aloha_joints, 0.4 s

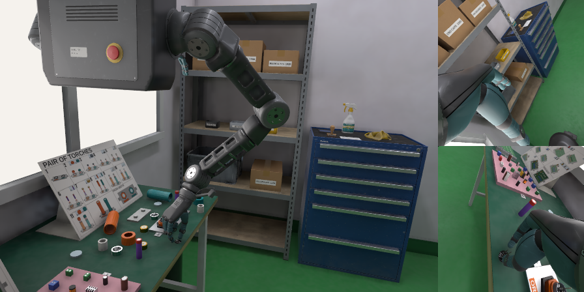R joints 45 38 -124 98 82 -34 -93, 105 -150 21, 1 0 -100, -85 52 -1, 7, tips 15 31 124, 15 63 125, 6 43 74, -10 41 66. L joints 62 -5 -6 74 19 -101 -18, 680 99 589, 0 1 -100, -82 58 0, 96, tips 15 12 123, 21 -106 124, 4 -106 125, -13 -107 122. Torso joints 556. Base. Camera -742 -505 563, 94 24 -22, 26 -97 4
[1.083, -0.084, -0.112, 1.283, 0.338, -1.760, -0.307, 1.00, 0.015, 0.012, 0.123, 0.021, -0.106, 0.124, 0.004, -0.106, 0.125, -0.013, -0.107, 0.122, 0.784, 0.670, -2.162, 1.702, 1.423, -0.600, -1.625, 0.08, 0.015, 0.031, 0.124, 0.015, 0.063, 0.125, 0.006, 0.043, 0.074, -0.010, 0.041, 0.066, 0.556, 0.000, 0.000, 0.000]

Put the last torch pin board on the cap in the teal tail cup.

[1.083, -0.084, -0.112, 1.283, 0.338, -1.760, -0.307, 1.00, 0.015, 0.012, 0.123, 0.021, -0.106, 0.124, 0.004, -0.106, 0.125, -0.013, -0.107, 0.122, 0.784, 0.671, -2.163, 1.703, 1.422, -0.600, -1.624, 0.00, 0.015, 0.036, 0.124, 0.016, 0.056, 0.125, 0.006, 0.043, 0.073, -0.010, 0.040, 0.065, 0.556, 0.000, 0.000, 0.000]
